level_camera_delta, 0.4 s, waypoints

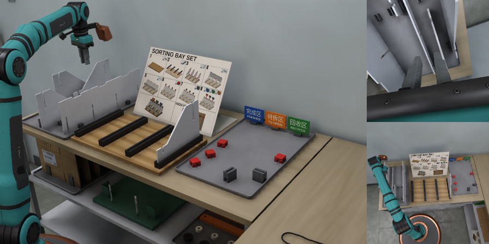R -477 625 1946, 1 100 0, -71 1 70, 23. Base. Camera 827, -2 44 90, 100 5 0

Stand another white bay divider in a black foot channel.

R482507521501487501500 B500500500
